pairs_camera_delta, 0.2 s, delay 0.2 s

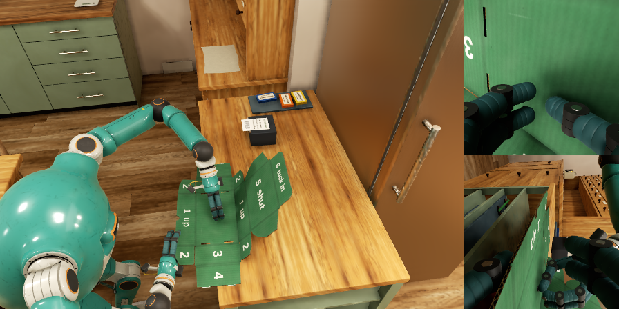R -188 287 1160, 9 -60 79, -4 -80 -60, 41, tips 0 -31 146, 12 28 147, -12 28 147. L -50 215 1236, 21 96 16, -11 -14 98, 8, tips 0 12 144, 12 -13 147, -12 -13 147. Base. Camera 1898, -3 -71 -71

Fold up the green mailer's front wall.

R: position x=+32 y=-37 z=-23 rotation rx=-14.0 ry=-2.2 rz=-0.2 grip=-13 thumb thumb_x=+0 thumb_y=+2 thumb_z=-1 index index_x=+0 index_y=+0 index_z=+0 middle middle_x=+0 middle_y=+0 middle_z=+0 | L: position x=+0 y=+6 z=+7 rotation rx=+0.3 ry=-0.3 rz=+0.5 grip=+21 thumb thumb_x=+0 thumb_y=+21 thumb_z=+6 index index_x=+0 index_y=+0 index_z=+0 middle middle_x=+0 middle_y=+0 middle_z=+0 | base forward=+0 left=+0 turn_left=+0.0
